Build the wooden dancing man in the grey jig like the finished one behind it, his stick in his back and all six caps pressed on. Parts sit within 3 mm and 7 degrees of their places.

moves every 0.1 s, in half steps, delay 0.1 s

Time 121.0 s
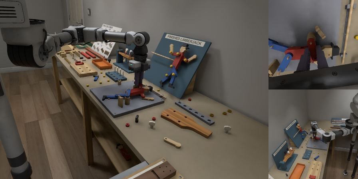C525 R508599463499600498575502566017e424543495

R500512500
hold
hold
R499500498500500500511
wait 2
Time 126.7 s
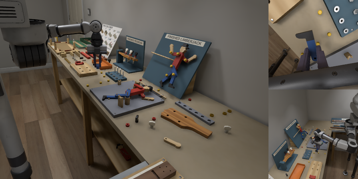C525 R448590503500600500596500529017e361544484

R563500392497416499500e554484525
R563502392497416499500e563478526
R563502392500414500500e570474528
R565500391500414500500e585474529
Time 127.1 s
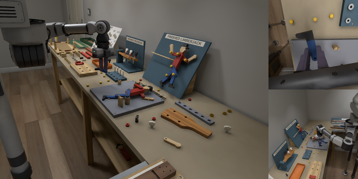C525 R460589482500600500565500576017e371541489

R563500392499414498500
R563500392499414498500
R563500392497414499500
R563500392498414501500
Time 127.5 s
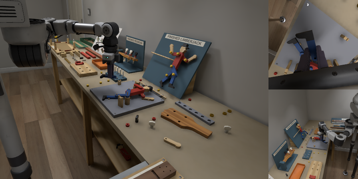C525 R473589460500600500511500599017e390535494

R563500394500414500500
R559502400499420498500
R552504411499428498500
R535510438499450498500
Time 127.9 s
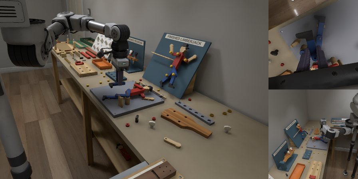C525 R486589439500600501455499589017e415526494

R521514465500470500500
R508512486
hold
hold
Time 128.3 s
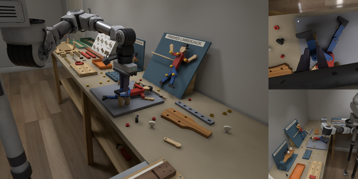C525 R491592430499600501435499576017e426524491

hold
hold
hold
R499500503
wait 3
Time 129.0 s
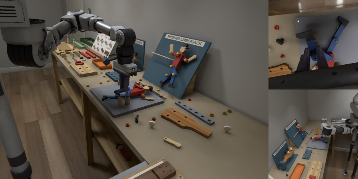C525 R491592431500600500435499576017e425524492

R501508502
R501518502
R500526500
R500526500e505518502
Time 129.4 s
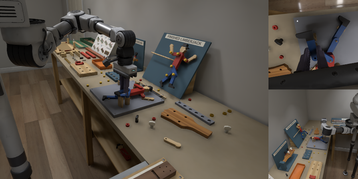C525 R491594431500600500435499576017e426525492

R500524500
R498520501
R500512500
hold
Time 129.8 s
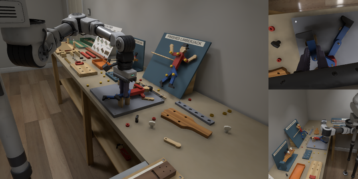C525 R491599431500600500435499576017e426528492

R500500500
hold
hold
R500500500500500500510
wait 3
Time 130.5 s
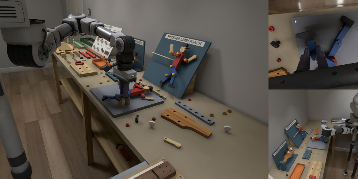C525 R491599431500600500435499576020e426528492

hold
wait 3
R500484500
R506468493500504500500
R526456467500522500500
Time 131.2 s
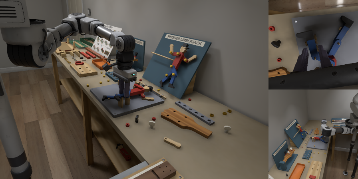C525 R491597431500600500435499576027e426528492

R551456435500544500503
R573470407500562500500
R584486393500572500500
R587498387500576500500
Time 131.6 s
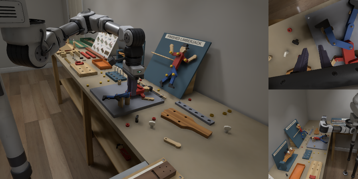C525 R502590417500600500462499592027e440525487

R588500387499576498500
R589500389499576498500e614522416
R589502389499576498500e605524408
R586514392499574498500e596528401
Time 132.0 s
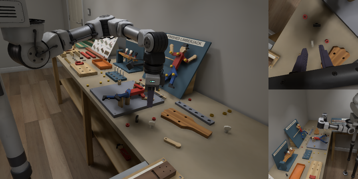C525 R522590392500600500521500598030e471529467

R582532398499570498500e582534404
R563566422500554500500
R542588451499536498500
R520584478499518498500
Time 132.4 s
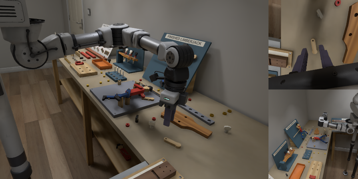C525 R534598376499600500554500584030e483534452

R508556493
R503528501
hold
hold
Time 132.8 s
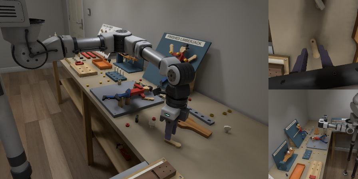C525 R535608375500600500559500581030e486541449

R500500500
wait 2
R499514503
R499528504
R499536504
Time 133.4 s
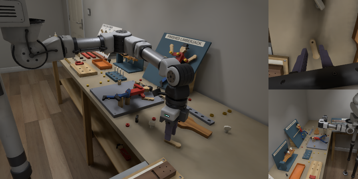C525 R535610375500600500559500581030e486541450

R501532502
R500520500
hold
hold
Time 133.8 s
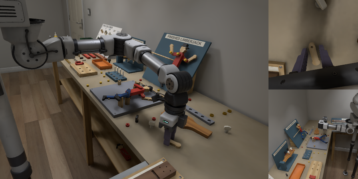C525 R535615375500600500558500581030e486544450

R500500500500500500470
hold
hold
hold
hold
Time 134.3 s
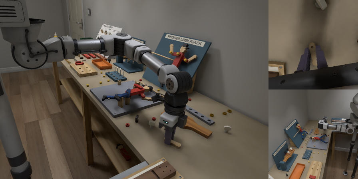C525 R535615375500600500559500581015e486544450

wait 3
R500486500
R498468501
R498436505500496500500
R497412514500492500500
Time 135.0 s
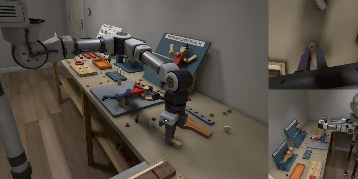C525 R535613375500600500558500581015e486543450

R490398536500480500500
R481402558501468502500
R473430589501452502500
R466462610500440500500
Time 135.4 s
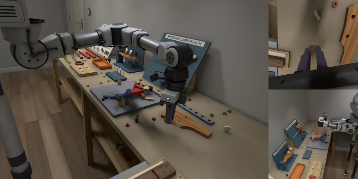C525 R533594382500600500547500588015e481533456

R462488624500434500500e420490589
R461498627498432501500
R462502624499432503500
R462500624501432502500
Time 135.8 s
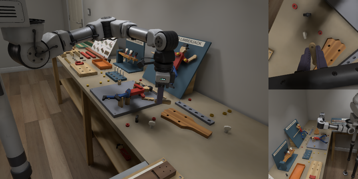C525 R526589405501600499506500600015e466529472

R462500624503432501500
R461502627500432500500
R461502627500432500500
R461500627500432500500
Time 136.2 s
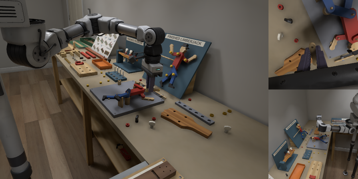C525 R518589430500600500459500591015e446527485

R462500624501432502500e413496530
R462500624501434502500e417498524
R465502615500438500500e426500519
R469504603502446499500e436496513
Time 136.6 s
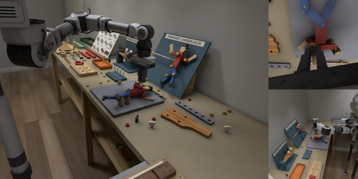C525 R510589455500600500422500562015e428526491

R479512570502462499500e460504508
R488516538500480500500
R496512512500492500500
hold
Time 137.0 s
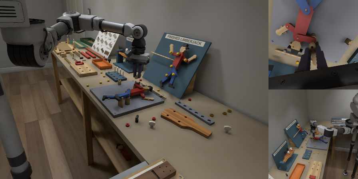C525 R506591470500600500407500538015e419527493

hold
hold
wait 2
R502508499
R501518497
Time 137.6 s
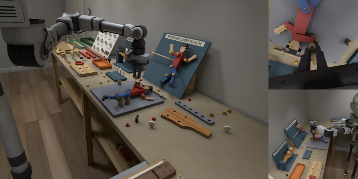C525 R505592471500600500407500537015e418527494

R499526498501500502500
R499528498
R500526500
R500522500
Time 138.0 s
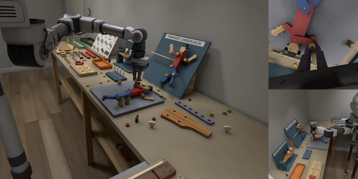C525 R505596470499600500407499537015e419529494

R500512500
hold
hold
R500500500498500501511
hold
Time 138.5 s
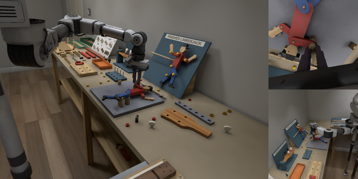C525 R506599470499600501407499537015e420530494

R500500500500500500500
hold
hold
hold
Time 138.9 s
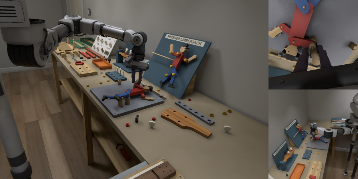C525 R505599470499600500407499537026e420530494

R500486500
R504468501500496500500
R527454503500476500500
R553452504499452498505
R574468505499432498500
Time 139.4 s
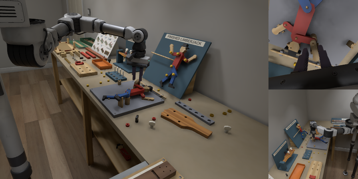C525 R507594470499600500405499531026e421528493

R587486506499422498500
R592500507500416500500
R590512508500418500500
R572544505499432498500
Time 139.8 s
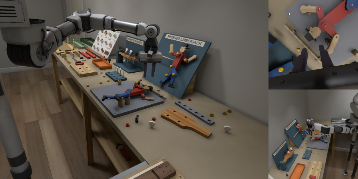C525 R526590472499600500404499473031e440525487

R553572506501450497500
R527574505502472499500
R511552502
R500524500
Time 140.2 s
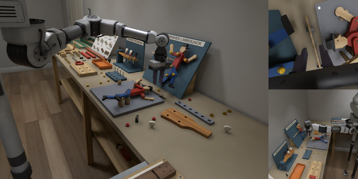C525 R535601473499600500416499446031e447530485

R497508499
hold
hold
hold
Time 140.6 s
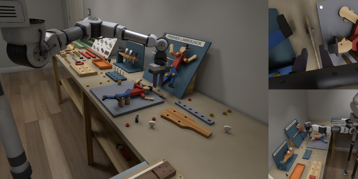C525 R535604473500600500416500446031e447532486

R500510500498500501500
R500520500
R498536501
R498542501
R498540501
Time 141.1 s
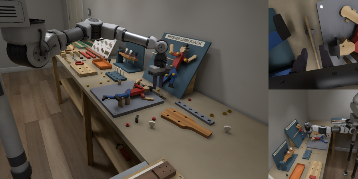C525 R535608473499600499416499446031e447534486

R500528500
R500514500
hold
R500500500
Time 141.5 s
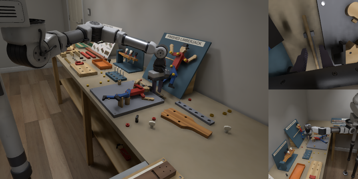C525 R535614473499600499416499446031e448537486

R500500500500500500470
hold
R500500500
hold
hold
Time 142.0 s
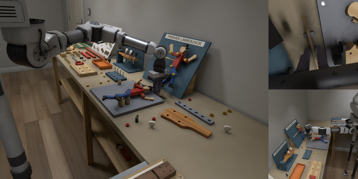C525 R535614473499600499416499446011e448537486

hold
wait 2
R500486500
R500470500
R494440500
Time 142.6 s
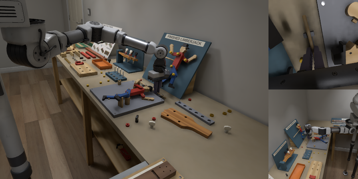C525 R535614473499600499416499446007e448536486

R481416501
R455404504e450452514
R426412506
R399440509
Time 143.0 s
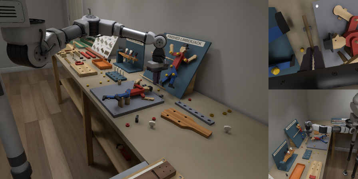C525 R531599473500600500416500446007e442528487

R382468509
R372492511
R372508511
R386530510
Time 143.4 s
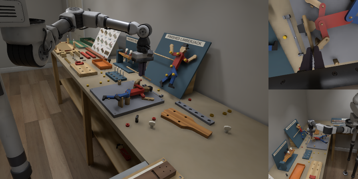C525 R509590475500600500416500446007e421521492

R411544507
R446546503
R477538500
R494522500
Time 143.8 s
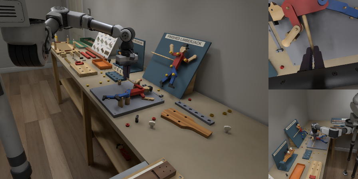C525 R490597476500600500416500446007e403522493

hold
hold
hold
R502514499
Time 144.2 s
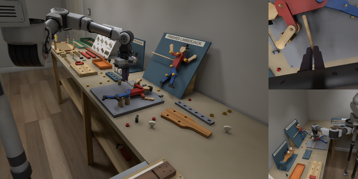C525 R490600476500600500416500446007e403524493

R502526499
R502530499
R500524500
R499516498
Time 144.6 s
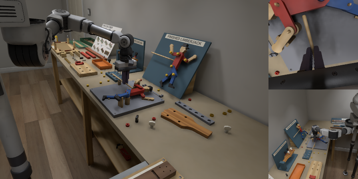C525 R490604476500600500416499446007e404525494

hold
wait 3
R503500497
R505500492
R507500489
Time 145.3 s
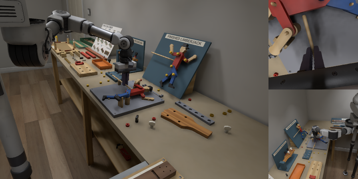C525 R490605476500600500416500446007e404526494

R507500489
R507500489
R507500489
R507500491
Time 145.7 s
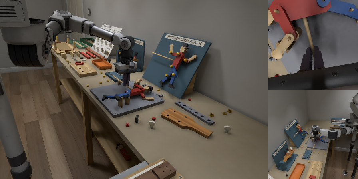C525 R491606473500600500416500446007e406526494

R507500491
R507500491
R507500489
R507498489
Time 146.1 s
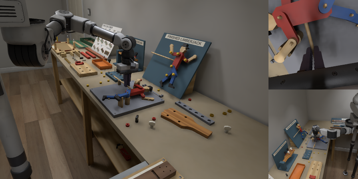C525 R493606472500600500416500446007e408526494

hold
R501500497
R500500500497500499500
hold
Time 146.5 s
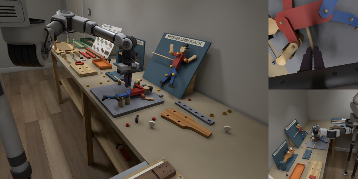C525 R494605470500600500416500446007e409526494

R500500500
hold
hold
R500500500500500500500
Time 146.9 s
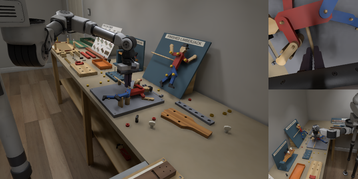C525 R494605470500600499416499446007e409526494

R501500497
hold
hold
hold
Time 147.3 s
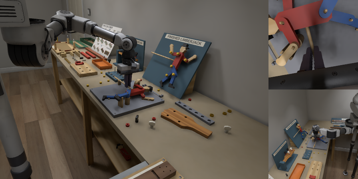C525 R494605470500600499416499446007e409526494

R500500500500500500511
hold
hold
hold
hold
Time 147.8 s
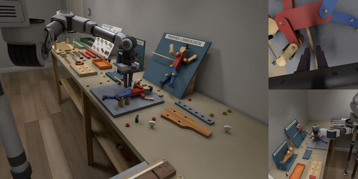C525 R494605470500600499416499446018e409526494

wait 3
R500486500e496500499
R497468503500502500500
R485440518500508500500
R469426539500514500500
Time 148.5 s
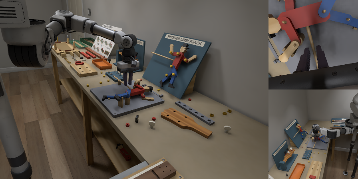C525 R493601470500600499416500446018e408526494

R446436567502524499500
R427460591503534501509
R414482604501540502500
R413498606501540502500
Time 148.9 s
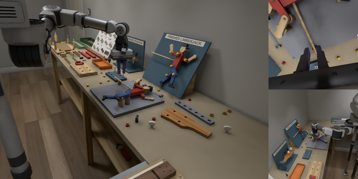C525 R482590484500600500407500463018e395521492

R414518604500540500500e419534489
R422538597500538500500e433540491
R440566575500530500500e454548496
R459584551503520501500e472548500
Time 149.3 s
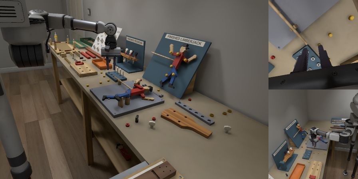C525 R464597506500600499400500491027e376529489

R479574525
R493550509
R501524502
hold
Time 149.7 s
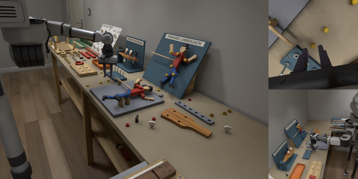C525 R461608509500600500400500495027e375535490

hold
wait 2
R501514497
R501530496
R501538496
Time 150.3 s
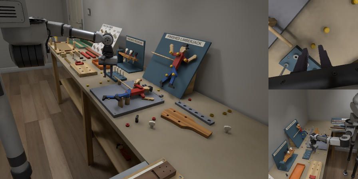C525 R462609509500600500400500495027e375535490

R499534498
R500520500
hold
hold
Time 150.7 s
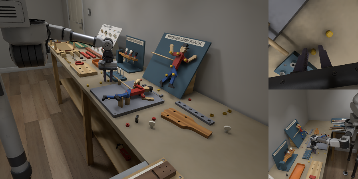C525 R462615508500600500400500495027e375539490

R500500500500500500474
hold
hold
hold
hold
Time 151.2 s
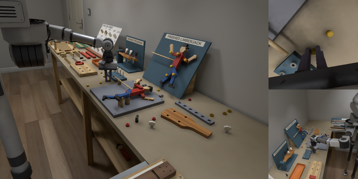C525 R462615508500600500400500495014e375539490

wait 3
R500484500
R501462497
R503428490
R507404474
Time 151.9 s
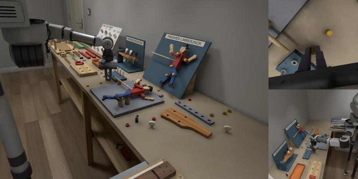C525 R462612508500600500400500495013e375537490

R518398444
R527412411
R535444387
R541474372e539478507
